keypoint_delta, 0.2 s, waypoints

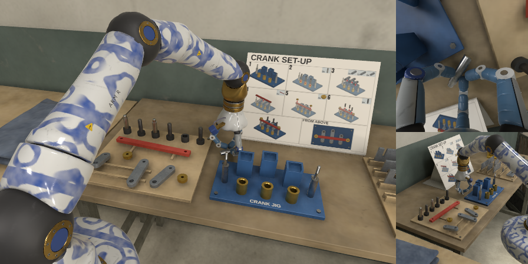R 102 519 698, 0 100 0, -31 0 95, 12, tips 0 -21 133, 12 7 130, -3 6 132. Base. Camera 537, 0 54 84, 100 0 0

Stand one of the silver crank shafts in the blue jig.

R481484501493500511506499489t500504498i500500500m502495497 B500500500
